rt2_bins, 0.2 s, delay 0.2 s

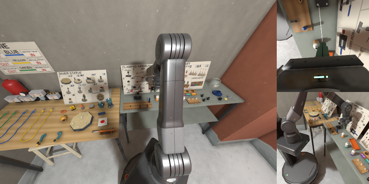R 513 311 105, 11 10 -99, 73 67 15, 0. Base. Head 36 42. Camera -101 51 681, 59 44 -67, 59 -80 0

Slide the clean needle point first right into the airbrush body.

0 129 130 128 128 128 128 255 128 128 128 128 128
